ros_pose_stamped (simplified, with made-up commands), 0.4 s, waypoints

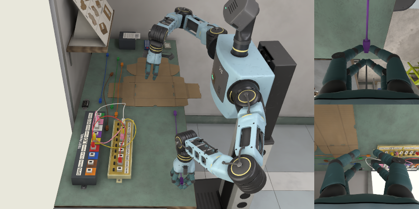R 374 -227 256, 15 -1 -99, 9 100 0, 27, tips 19 -22 131, 19 22 131, -19 22 131, -19 -22 131. L 287 271 58, 1 15 -99, -100 8 0, 10, tips 18 12 130, 19 -13 131, -19 -7 128, -19 5 128. Base. Camera 523 1091 1173, -11 -76 -64, -99 11 4
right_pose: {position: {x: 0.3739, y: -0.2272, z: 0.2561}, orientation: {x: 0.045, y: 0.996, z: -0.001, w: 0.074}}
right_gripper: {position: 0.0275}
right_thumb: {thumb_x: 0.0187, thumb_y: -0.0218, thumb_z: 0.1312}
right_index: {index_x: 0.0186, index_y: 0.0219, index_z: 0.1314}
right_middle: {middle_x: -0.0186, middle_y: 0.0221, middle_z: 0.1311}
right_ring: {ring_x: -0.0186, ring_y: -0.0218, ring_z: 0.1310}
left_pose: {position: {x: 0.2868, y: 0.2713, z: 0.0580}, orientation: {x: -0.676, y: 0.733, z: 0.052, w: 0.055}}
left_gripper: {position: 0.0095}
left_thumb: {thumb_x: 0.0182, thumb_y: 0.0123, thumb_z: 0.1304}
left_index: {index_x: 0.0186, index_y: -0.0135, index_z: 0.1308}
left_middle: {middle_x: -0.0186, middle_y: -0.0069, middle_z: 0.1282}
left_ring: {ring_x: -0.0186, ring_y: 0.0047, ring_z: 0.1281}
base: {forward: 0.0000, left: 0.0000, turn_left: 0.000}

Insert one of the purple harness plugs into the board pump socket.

right_pose: {position: {x: 0.3809, y: -0.1388, z: 0.2756}, orientation: {x: 0.032, y: 0.992, z: 0.000, w: 0.119}}
right_thumb: {thumb_x: 0.0187, thumb_y: -0.0214, thumb_z: 0.1312}
right_middle: {middle_x: -0.0186, middle_y: 0.0215, middle_z: 0.1315}
right_ring: {ring_x: -0.0186, ring_y: -0.0211, ring_z: 0.1308}
left_pose: {position: {x: 0.3364, y: 0.2002, z: 0.1112}, orientation: {x: -0.673, y: 0.713, z: -0.139, w: -0.138}}
left_gripper: {position: 0.0000}
left_thumb: {thumb_x: 0.0182, thumb_y: -0.0039, thumb_z: 0.1233}
left_index: {index_x: 0.0186, index_y: 0.0126, index_z: 0.1168}
left_middle: {middle_x: -0.0186, middle_y: 0.0102, middle_z: 0.1181}
left_ring: {ring_x: -0.0186, ring_y: -0.0125, ring_z: 0.1180}
base: {forward: 0.0000, left: 0.0000, turn_left: -0.001}
